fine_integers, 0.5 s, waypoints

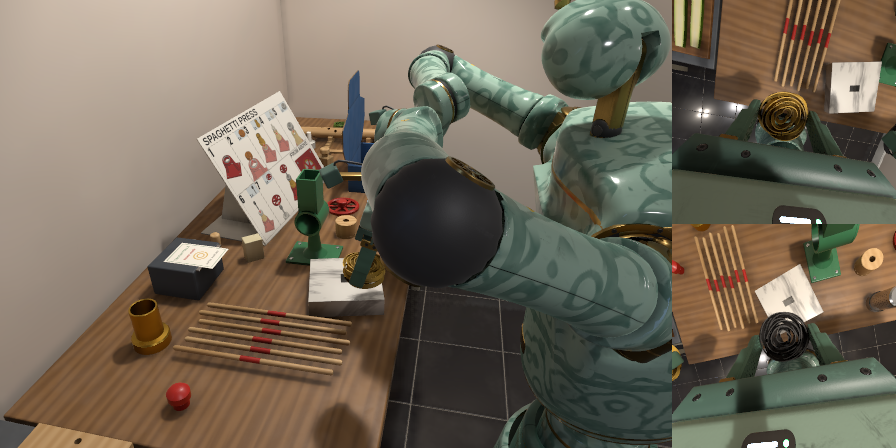R 421 -83 234, 40 0 -91, -1 -100 -1, 64. L 424 120 235, 29 0 -96, 1 -100 0, 64. Base. Camera 301 716 659, 23 -83 -50, -97 -25 -3
42134,-8305,23389,-30692,122,-6489,6438,42415,11988,23514,31065,216,4618,6431,0,0,0

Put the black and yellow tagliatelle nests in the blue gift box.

42134,-8297,23383,-30689,120,-6490,6231,42409,11983,23524,31067,215,4620,6304,353,-2039,0
